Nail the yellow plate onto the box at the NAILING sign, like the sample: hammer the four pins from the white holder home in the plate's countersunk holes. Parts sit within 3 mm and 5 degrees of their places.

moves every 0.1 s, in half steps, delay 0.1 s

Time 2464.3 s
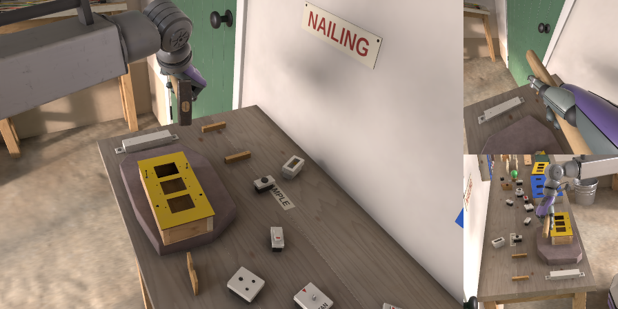C538 R469607426467594499552519583000t578586581i522534568m506532570r489530565l474526547e456557383

R498516499
R498632499
R501716498
R499568497
R501348496
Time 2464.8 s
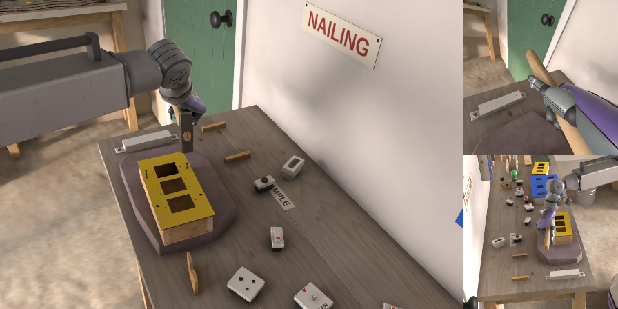C538 R469629426468595502551516584000t578586581i522534568m506532570r489530565l474526547e456576383

R496300495m500500495r500500496
R497428493
R500622500
R503718499
R499572497
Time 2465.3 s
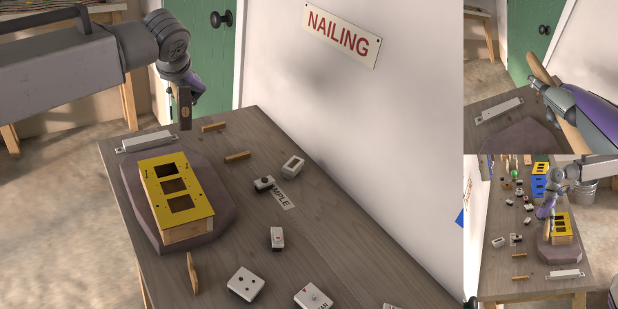C538 R469615426469595502552516584000t578586581i522534568m506532569r489529564l474526547e455564383

R501344496
R497300493r500500496
R496426495
R500624500
R502718501
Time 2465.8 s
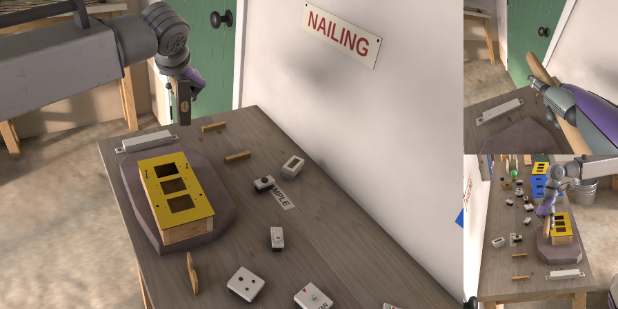C538 R469608426469595502552515584000t578586581i522534568m506532569r489529564l474526547e455558382

R499566497
R501348496r500500496
R497298493
R497428493
R500622500
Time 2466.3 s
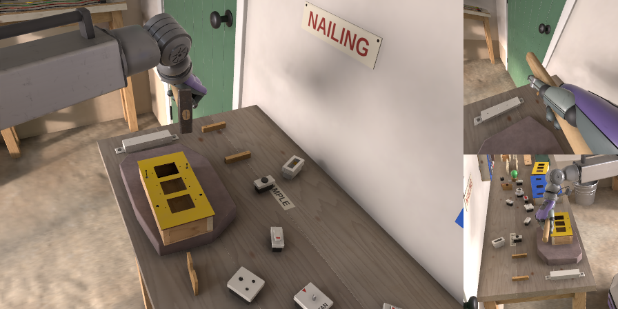C538 R469608426469595502552515584000t578586581i522534568m506532569r489529563l474526547e455558382

R502720501
R499570497
R501346496
R499296494
R497400493
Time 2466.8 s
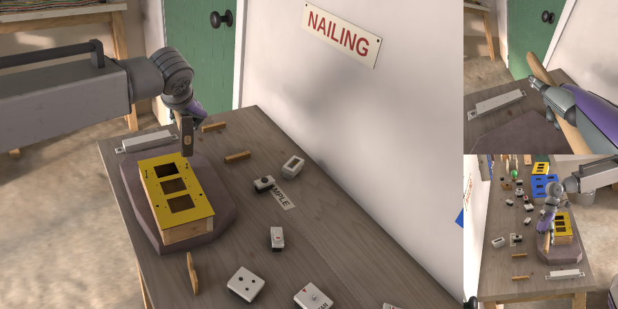C538 R470619427468595502552516584000t578586581i522534569m506532569r489529564l474526547e455567383

Rr500500496
hold
hold
R499494497
hold
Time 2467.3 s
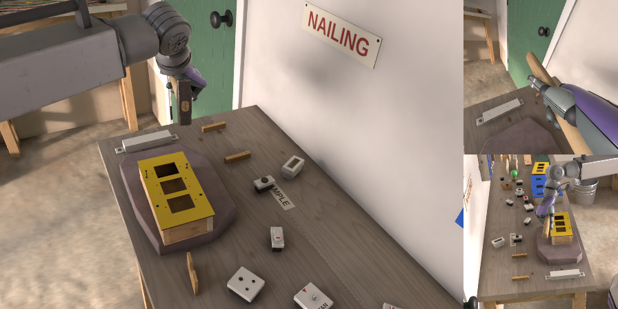C538 R469607426468595502552516584000t578586581i522534569m506532569r489529563l474526547e455557382

hold
R498496499502498497500
R500494500505498496500
R500494500506498494500
R501496498505498496500
hold
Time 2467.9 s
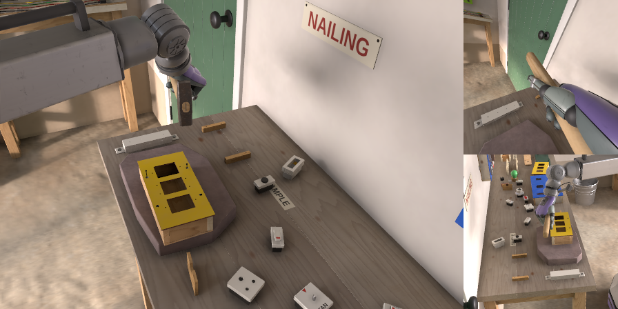C538 R470607427470595505551511585000t578586581i522534569m506532569r489529563l474526547e455558381

R501518498501500498500
R501632498
R499716497
R499568497
R499348497
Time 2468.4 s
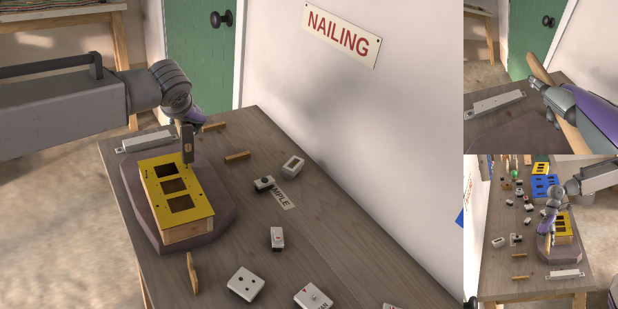C538 R470634427470595506550510586000t578586581i522534568m506532568r489528562l474526547e455578381

R497300493m500500495r500500496
R497420493
R500620500
R502718501
R499568497
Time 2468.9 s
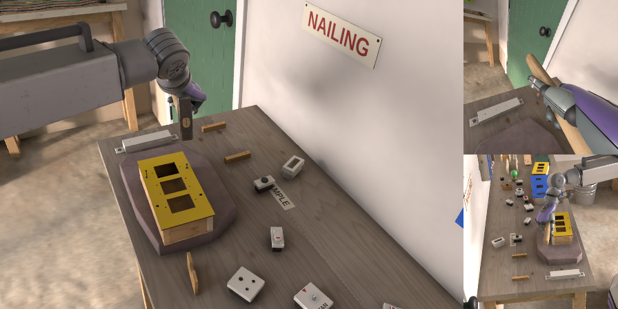C538 R470623427471595507551510586000t577586581i522534569m506532569r489528562l474526547e455566381

R501344496
R497296493m500500495r500500496
R496420495
R500618500
R503718499
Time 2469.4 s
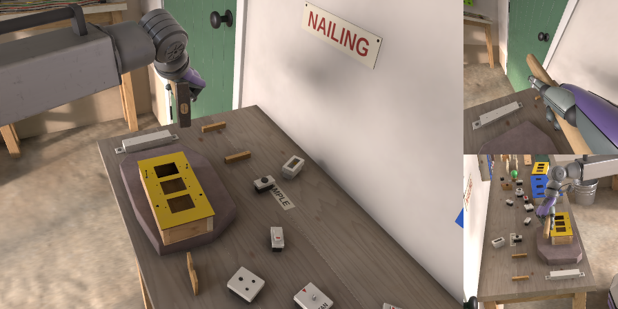C538 R470610427471596507551509586000t577586581i522534569m506531569r488528562l474526547e454559381

R499572497
R501344496
R497296493m499500494r501500496
R497426493
R500620500
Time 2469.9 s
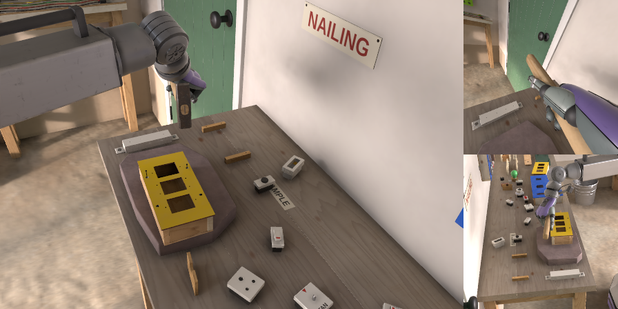C538 R470607427471596507551509586000t577587581i522534569m505531568r489528561l474526547e454560380

R502718501
R499570497
R501344496
R497298493r500500495
R496398495
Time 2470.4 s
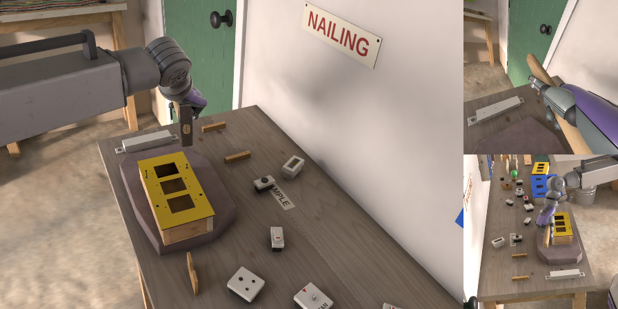C538 R470612427471595507551509586000t577587581i522534569m505531568r489528562l474526547e455569381

hold
R501496498
hold
hold
hold
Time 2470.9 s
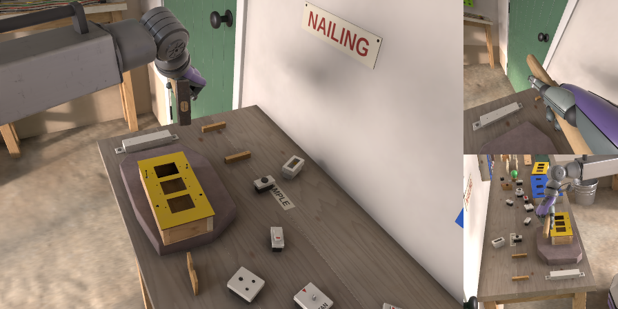C538 R470607427471595507551509586000t577586581i522534569m505531568r489528561l474526547e454559381

hold
R498496499501498498500
R500496500504498498500
R500496500506496499500
R499494502506498499500
R500494500503498499500
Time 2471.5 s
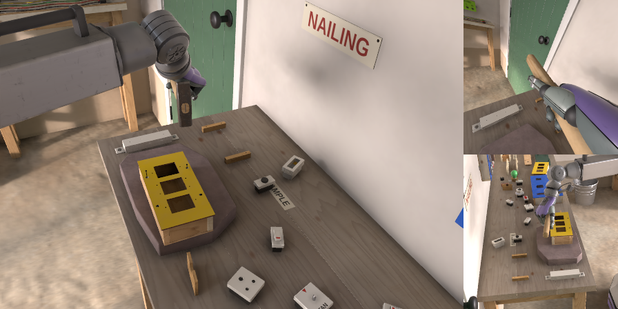C538 R470607428471595510549506587000t577586581i522534569m505531568r489528561l474526547e455559380

R498518499
R499632497
R499716497
R501570496
R501348496
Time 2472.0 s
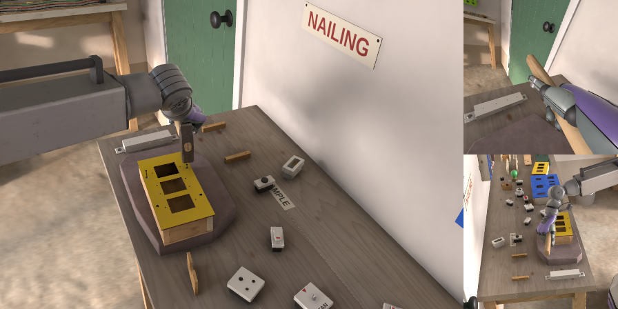C538 R469634428470595511548505587000t577586581i522534568m505531567r489527560l474526547e455579380

R497300493m500500494r500500496
R496422495
R500620500
R503716499
R501570496
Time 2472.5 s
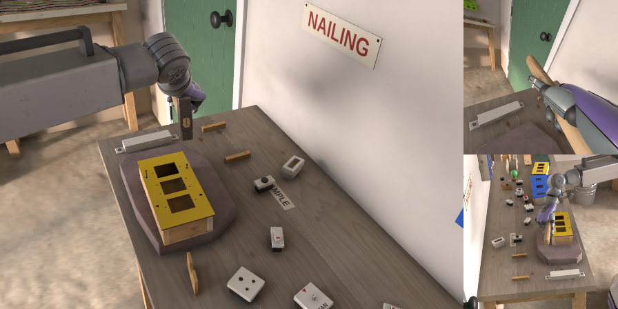C538 R469623428471595511549505587000t577587581i522534569m505531568r488527560l474526547e455567380

R501344496
R497300493r501501495
R496422495
R500620500
R502718501
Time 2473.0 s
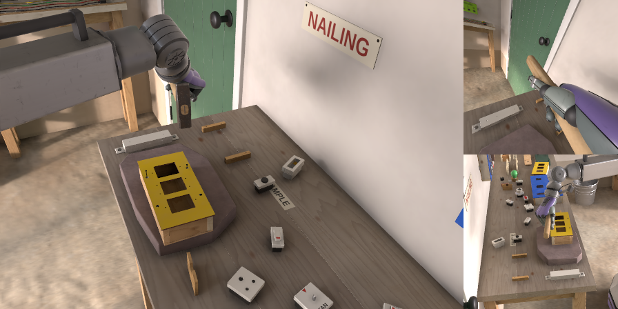C538 R469610428471595511549505587000t576587581i522534569m505530568r489527560l474526547e455561379

R501566498
R501346496
R498300492
R497426493r500500495
R500620500
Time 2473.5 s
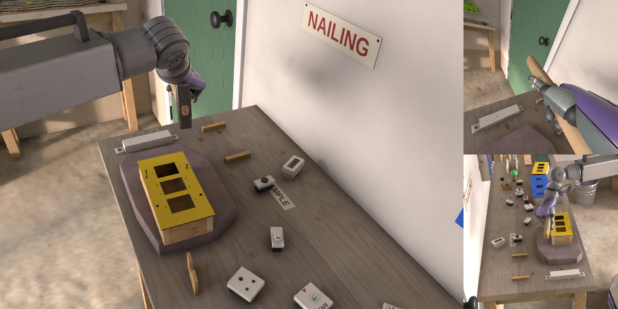C538 R469608428471595511549504587000t576587581i522534569m505530568r489527560l474526547e455561379

R500718500
R499568497
R501346496
R497298493
R497398493
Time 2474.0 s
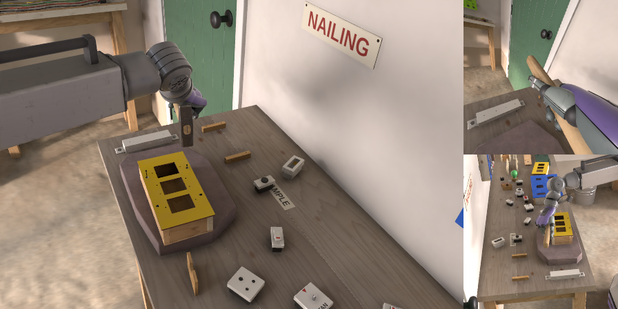C538 R470612428471595512549504587000t576587581i522534569m505530568r488527560l474526547e455570380

hold
hold
hold
hold
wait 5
R501496496501500498500
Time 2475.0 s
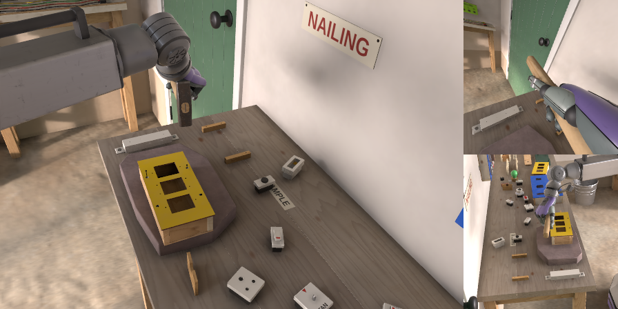C538 R470607428471595511549505587000t576587581i522534569m505530568r488527560l474526547e455560379

R501498498504500498500
hold
R501518498
R501632498
R499716497
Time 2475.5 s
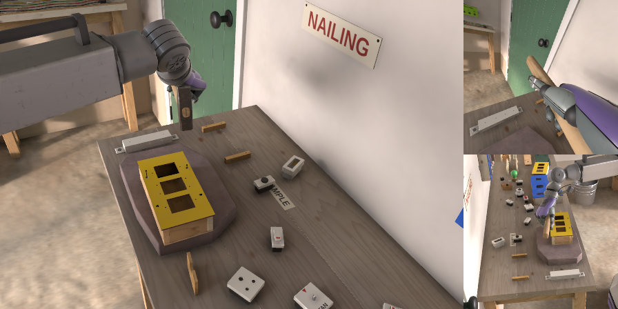C538 R470611428471595514549502587000t576587581i522534569m505530568r488527559l474526547e455562378

R499568497
R499348497
R497300493
R496420495
R500622500
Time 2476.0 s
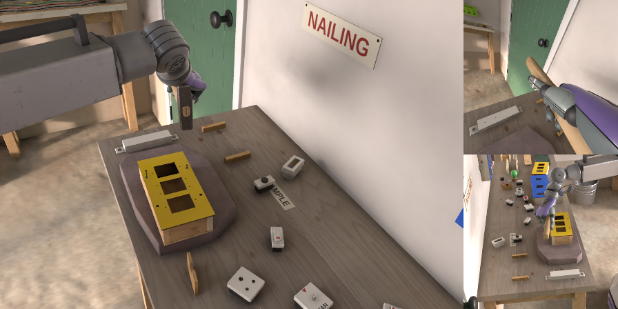C538 R470608428472595514549502587000t577586581i522534569m505530567r488527559l474526547e455562378

R502718501
R501568496
R499348494
R497298493
R496424495
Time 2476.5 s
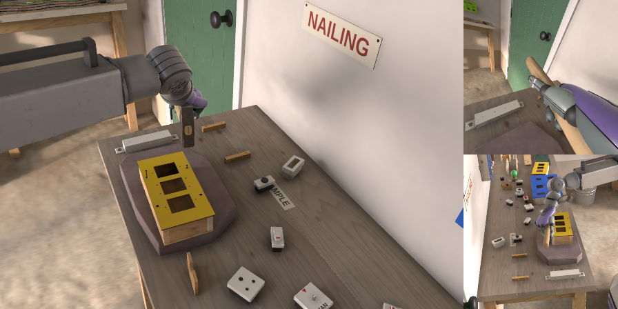C538 R470613428472595514549502587000t577586581i522534569m505530568r488527559l474526547e455571379

R502620501
R503716499
R501570496
R499344494
R497298493
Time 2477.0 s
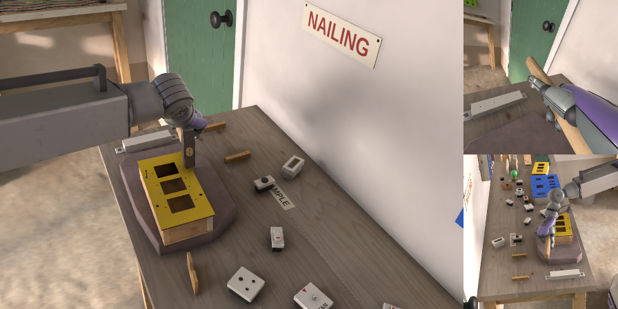C538 R470626429471595513549503587000t577586581i522534569m505530568r488527560l474526547e455582379

R496426495
R502622501
R503718499
R501570496
R499346494
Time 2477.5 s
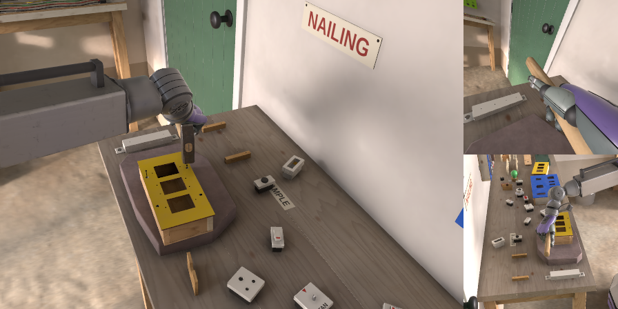C538 R470635429471595513549503587000t577586582i522534569m505530567r488527559l474526547e455580379

R497298493
R496400495
R500484500
hold
hold
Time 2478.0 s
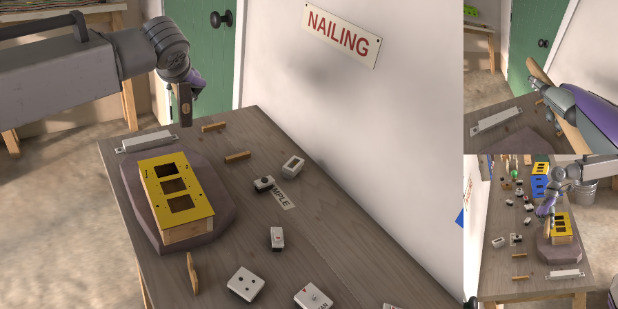C538 R470608428471595514549502587000t577586581i522534569m505530567r488527559l474526547e455561379

hold
hold
R499496494492502504500
R498498492486504510500
R497500491479508517500
R497502491474512521500
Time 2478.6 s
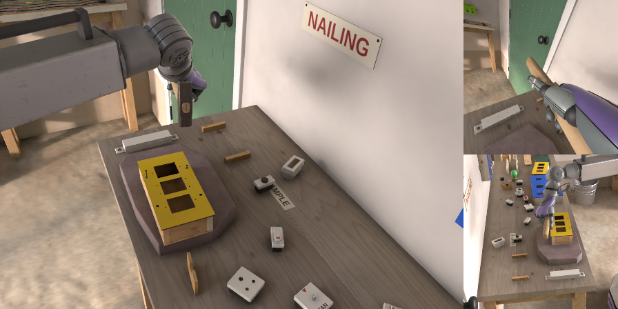C538 R470608428467594510550509586000t577586581i522534569m505530567r488527559l474526547e456560380

R498502489473512523500
R496502488472512525500
R496502488472512525500
R496504488472512525500
R494504487470512523500
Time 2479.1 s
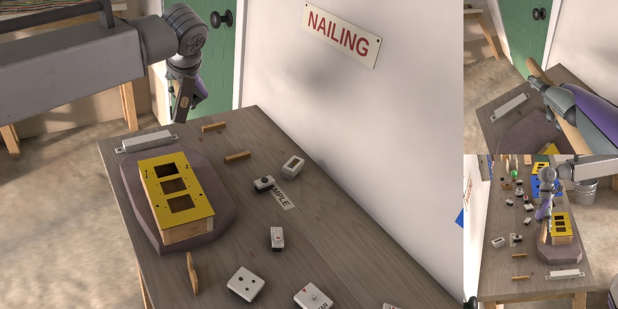C538 R468610425448585495554538575000t577586581i522534569m505530567r488527559l474526547e462559386

R493504486470512523500
R490504486471512526500
R492506487472512525500
R490508486472512525500
R490506486473510523500
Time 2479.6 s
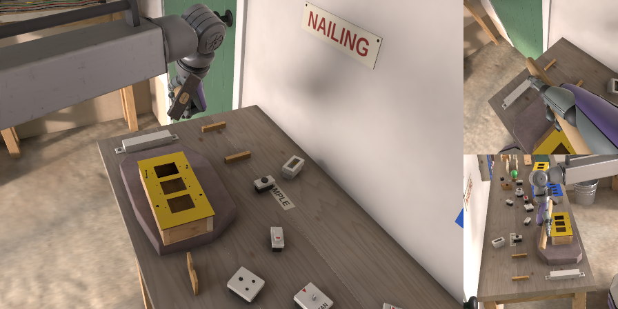C538 R465611422429569484549565558000t577586581i522534569m505530567r488527559l474526547e469560393

R492504487477508521500
R495502489481506514500
R497500493488504507500
hold
R499496497
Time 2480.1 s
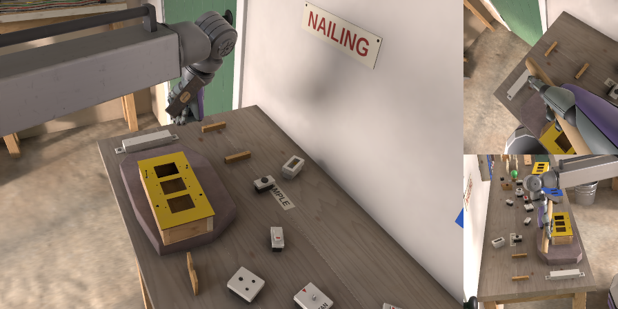C538 R463613420419555479542579544000t577586582i522534569m505530567r488527559l474526547e475564397

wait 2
Ri499498496m501502509r500501509l504500508
Rm501502510
Rm501502510r500501509l504500508
Rm500503509r500502510l503501508
Rt489508500i500499494m500501506l503502508
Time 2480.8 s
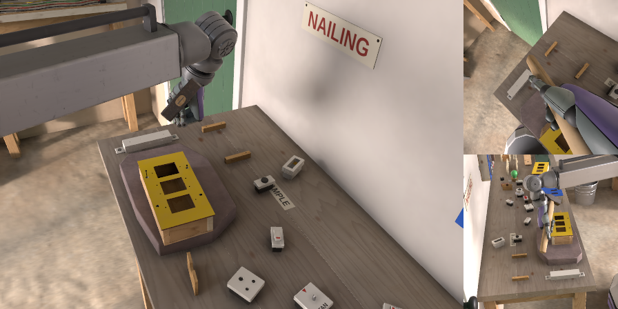C538 R463613420419555479542579544000t576587580i522533571m506532578r488528569l478527555e475564397

Rm500499504r501500506l502502508
Rt486509500m500498503r501499504l500502508
hold
hold
Rt487509500i500498494m500501505r502502507l499499504
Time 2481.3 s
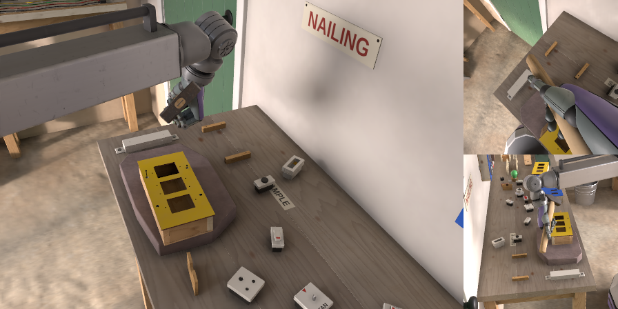C538 R463613420419555479542579545000t577586581i522534571m506532584r489528577l480529566e475564397

Rm500501506l499500504
Rr501502507l499500504
Rm500501505r500501505l499500504
Rt486510499m500500504r500501505l500500504
Rm500500504r500501505
Rm500501504r500501505l500500503
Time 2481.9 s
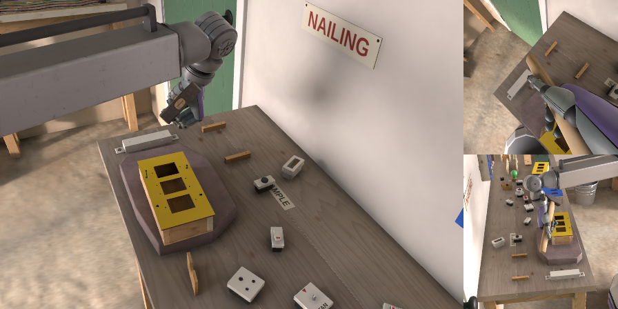C538 R463613420419555479542579545000t578586581i522533572m506533592r491531587l479529573e475564397

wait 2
Rm500501504r500501504l499500503
Rr500501504l499500503
Rm500501504r500501504l500500503
Rm500501504r500501504l500501503
Rr499502504l500501503
Rr499502504l499501503
Rr500502504l499500503
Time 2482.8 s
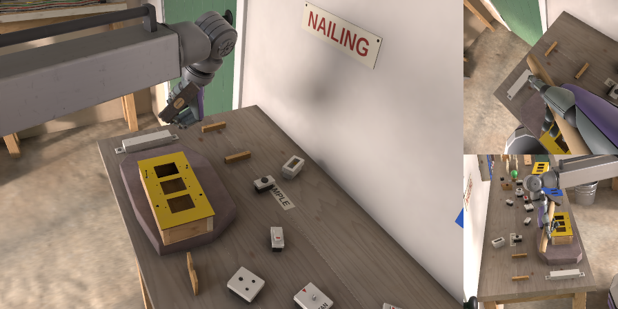C538 R463613420419555479542579545000t577586581i522533572m506535602r491533598l478529580e475564397

hold
hold
Rt508491498r500500501l500501503
Rt503496497l500501503
Rt503496496l500501503
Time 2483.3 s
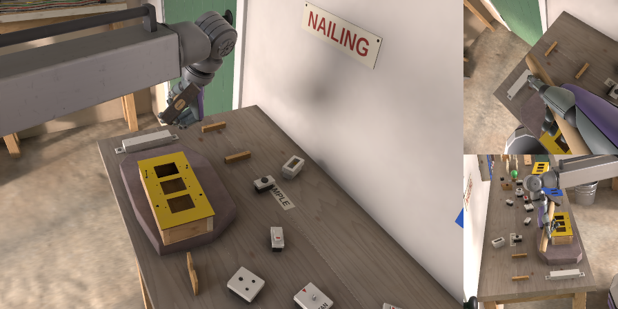C538 R463613420419555479543579544000t581582580i522533571m506535603r491535603l477530585e475564397

Rt502495495l499501503
Rt502495495l500499501
Rt503494495l500498500
hold
hold
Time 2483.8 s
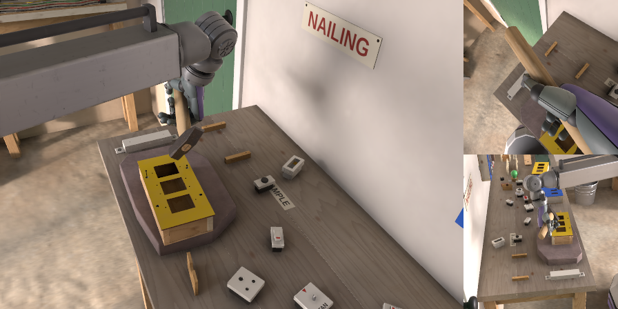C538 R463613420419555479542579545000t586572575i522531568m506535603r491535603l476534592e475564397

Rt516484497l499500502
Rt522474495
Rt522471494l499499501
Rt515473494l500498500
Rt502498500
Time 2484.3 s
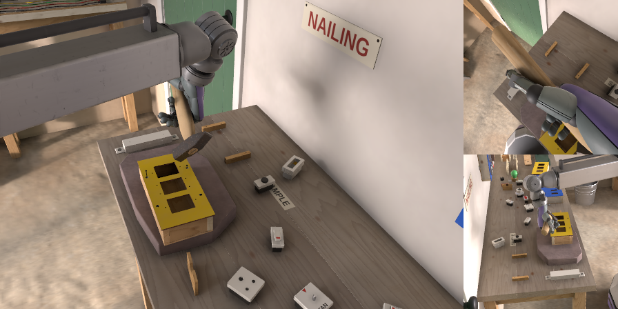C538 R463613420419555479542579545000t609546569i522531568m506535603r491535603l475536595e475564397

Rt493513503
hold
hold
hold
hold
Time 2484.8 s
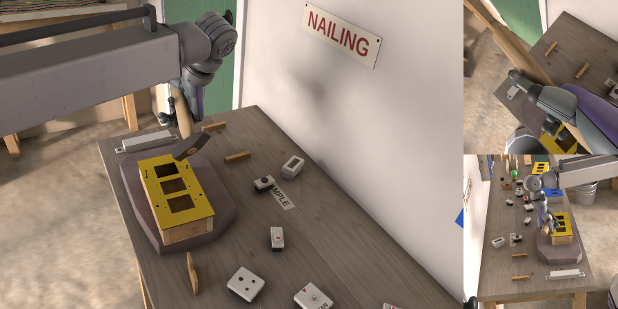C538 R463613420419555479542579545000t604554571i522531568m506535603r491535603l475536596e475564397

hold
Rt480525507i500507510m499502478r498514492l496514500
Rt460541508r498510487l495525497
Rr499505487
Rr500493486
Ri500501501m500501501r500498498l500498499
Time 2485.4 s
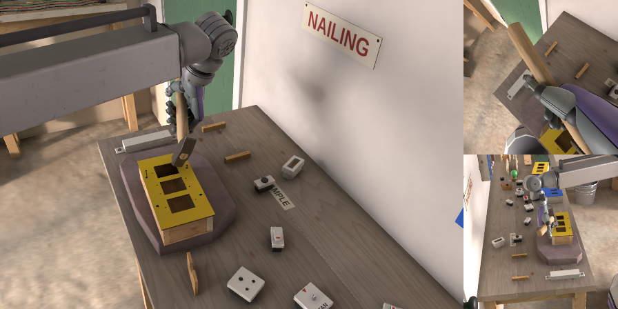C538 R463613420419555479542579545000t581582581i522538578m505537583r489545592l470558595e475564397

Rm500501500r500500499l500498499
Ri500500499m500500499r500499499l500497499
Rr500499498l500497498
Ri500500498m500500497r500498497
Ri500500498m500500497r500498497l501497498
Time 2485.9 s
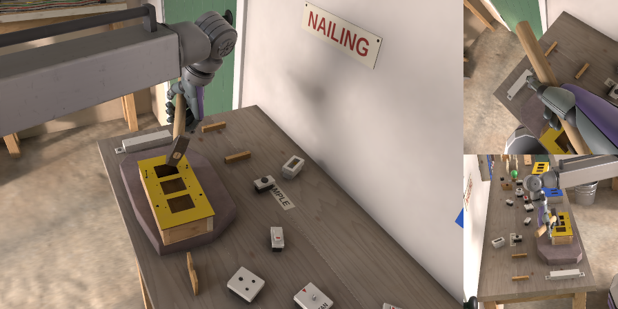C538 R463613420419555479543579545000t579583582i522540579m505538584r489543592l470557592e475564397

Ri500499496m500499495
Ri500499496r500498497l500497498
Ri500499496r500498497
Ri500499496m500499495r500498497
Rr500498497
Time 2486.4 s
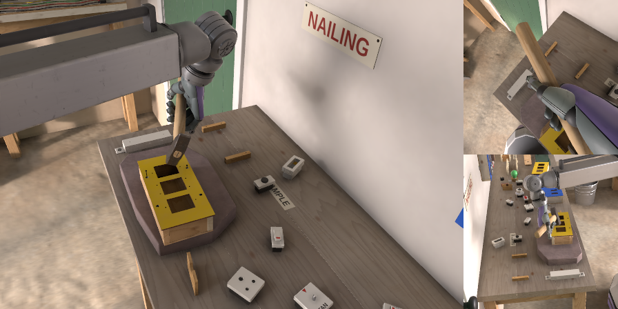C538 R463613420419555479543579545000t579583582i522540576m505538582r489542590l470555591e475564397

Ri500499496
Rr500498497
Ri500499496m500499495
Rr500498497
Rl501498499
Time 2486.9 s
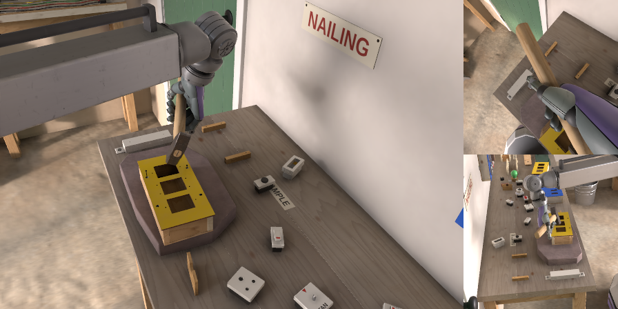C538 R463613420419555479543579545000t579583582i522539575m505537581r489541590l470554591e475564397

Ri500499496r500498496
R499494497498500496500
R501488498495496489500m500499495l500498499
R500480500490492482500
R499474502489490473500
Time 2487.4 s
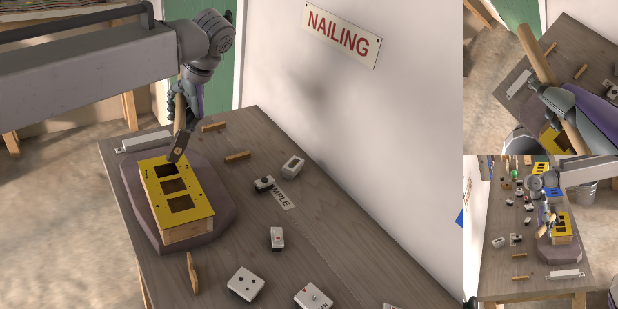C538 R464612419422558477545578544000t578584582i522538575m505536580r489540588l471553590e474563398

R497470501486488470500i500499496r500498496l500498499
R497468501485486468500
R499468502485486468500
R499468502486486467500
R499472502488486471500m500499495
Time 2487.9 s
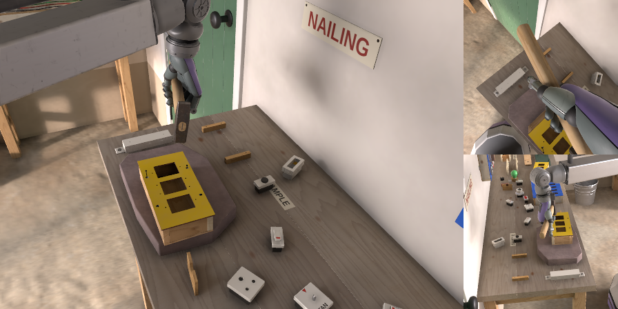C538 R464606420441572463559570542000t577584582i522538574m505536579r489539588l471552590e464553404

R497476501489490476500l501498499
R498484499493494486500
R499492497496496492500i500499496r500498496
Rl500498499
hold
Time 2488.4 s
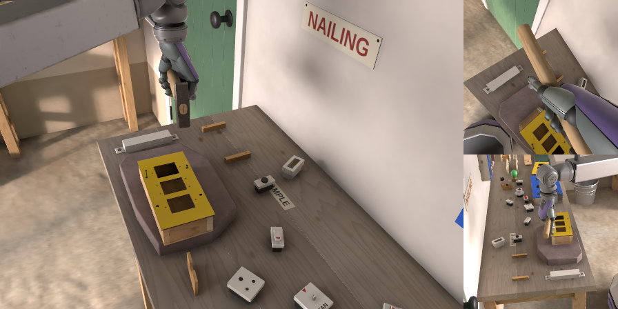C538 R465603420454577455565563542000t577584582i522537574m505536579r489539587l472551590e455548408

hold
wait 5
R498496499
hold
hold
R499496497l500498499
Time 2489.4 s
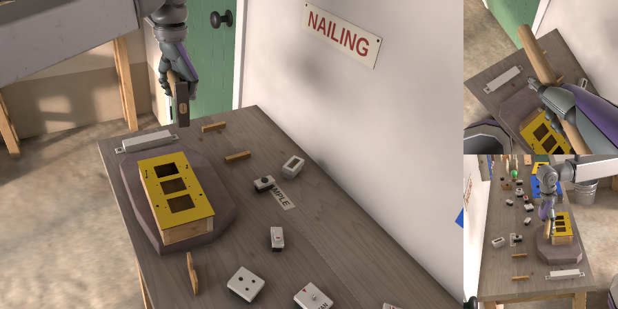C538 R464603420454577455565564542000t577584582i522537573m505535579r489538587l471550589e455549409

hold
hold
R501494498503498499500m500499495r500498496l501498498
R501492498506498499500
R504492498508496498500
R502492497508496498500i500500496
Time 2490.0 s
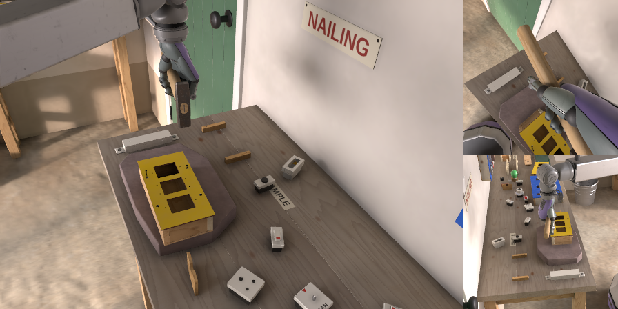C538 R465603420454578457564562545000t577584582i522537573m505535578r489538587l472549589e455548408

R502492497506496499500
R499516497
R501632498
R501718498r500498496
R499568497m500499495l500498499
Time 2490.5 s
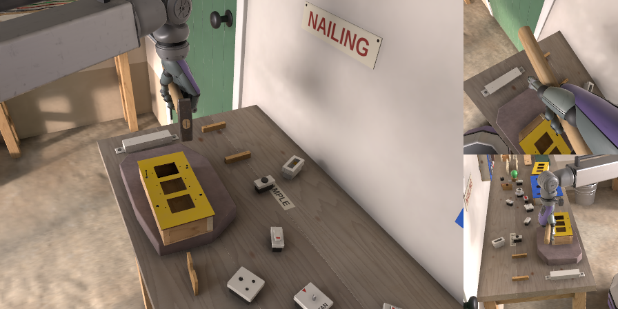C538 R465618420455579458563561548000t577584582i522537573m505535578r489537586l472548588e456555406

R499346497
R496298495r500498495l500498498
R496424495
R500620500i500500496m500499495l500498499
R503718499l500498499
